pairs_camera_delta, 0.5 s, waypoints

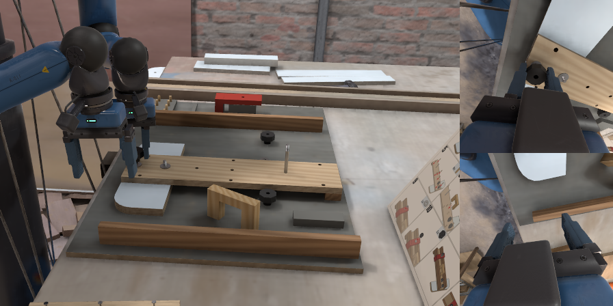R -228 30 944, 4 89 45, 100 -1 -8, 90. L -212 -1 1160, -2 89 46, 98 -6 16, 36. Base. Camera 1411, 2 -89 -46

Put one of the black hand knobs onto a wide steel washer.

R: position x=+0 y=+0 z=+0 | L: position x=+0 y=+5 z=+2 rotation rx=-0.1 ry=+5.4 rz=+2.7 grip=-36 | base forward=+1 left=+0 turn_left=-0.1
